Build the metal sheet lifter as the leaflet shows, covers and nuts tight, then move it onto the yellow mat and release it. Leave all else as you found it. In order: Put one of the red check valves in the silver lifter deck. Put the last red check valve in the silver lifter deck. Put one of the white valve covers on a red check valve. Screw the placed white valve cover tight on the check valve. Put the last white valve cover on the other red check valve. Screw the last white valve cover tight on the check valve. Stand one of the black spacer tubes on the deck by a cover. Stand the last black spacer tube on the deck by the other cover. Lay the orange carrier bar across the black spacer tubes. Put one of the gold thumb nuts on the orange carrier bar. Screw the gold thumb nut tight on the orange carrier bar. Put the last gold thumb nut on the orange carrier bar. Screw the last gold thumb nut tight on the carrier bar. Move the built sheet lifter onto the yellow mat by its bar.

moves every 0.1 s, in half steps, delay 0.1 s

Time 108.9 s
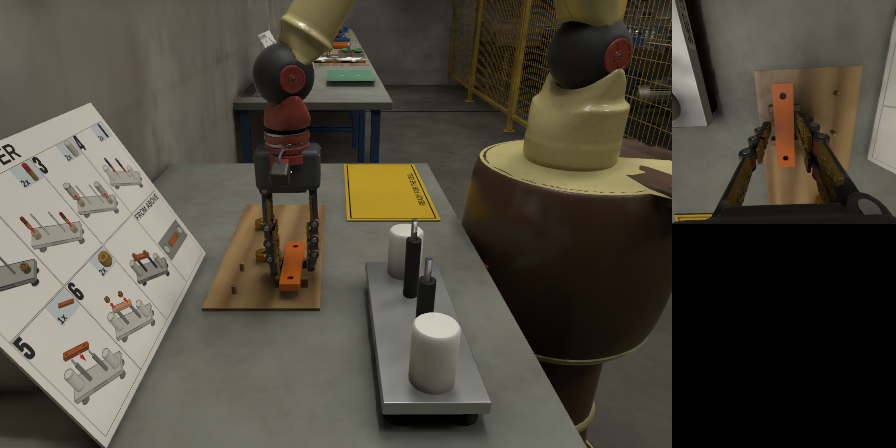C524 R482592424500600501400500500041e544441448

hold
hold
hold
hold
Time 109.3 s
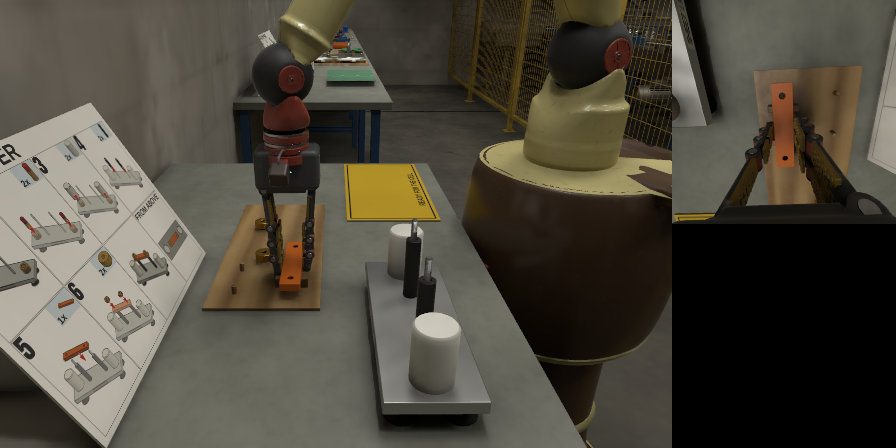C524 R482592424500600501400500500029e544441448

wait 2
R502474502
R504448499
R512416491
R524402480
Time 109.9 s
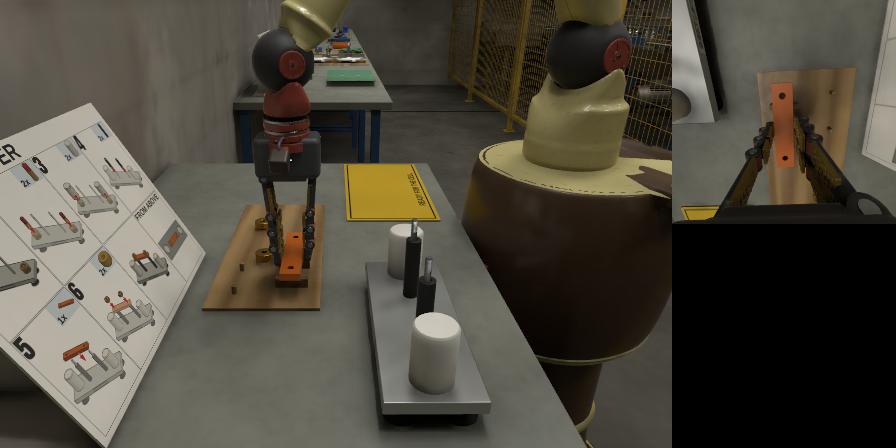C524 R483585424500600501400500500029e547439449

R536400467
R547408455
R557420444
R564430439
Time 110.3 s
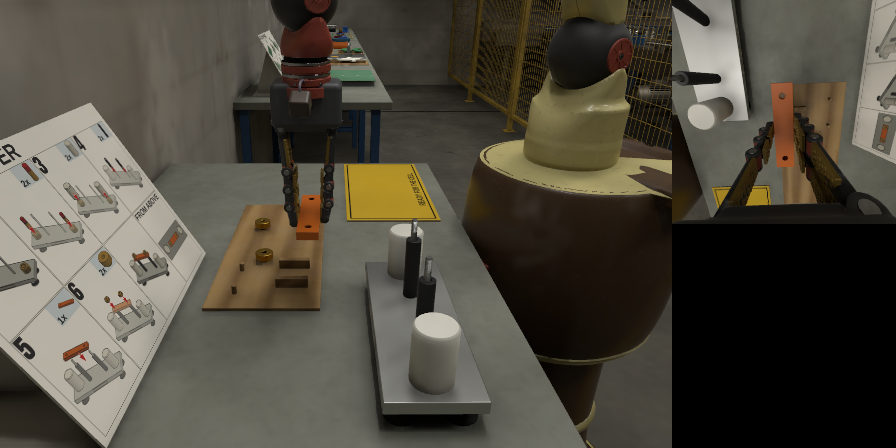C524 R491566416499600501400499500029e560428450

R570440435
R575448432
R578460427
R580470425
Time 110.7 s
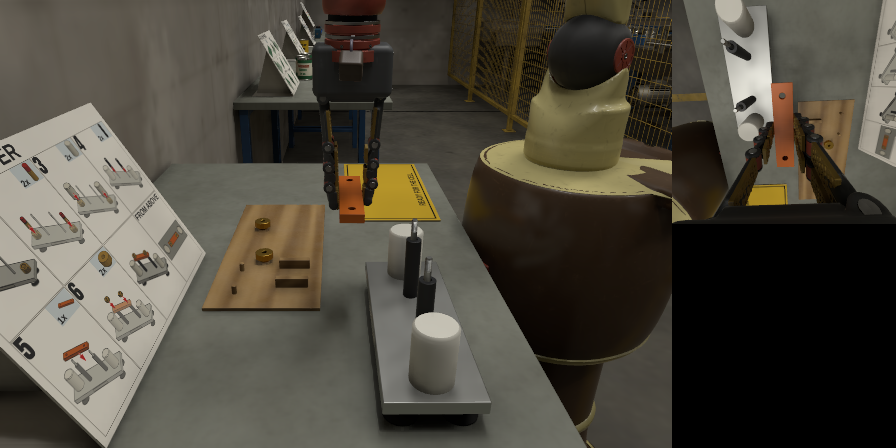C524 R506554402499600502400499500029e573422449

R578486425
R575500432
R557518451
R533528472
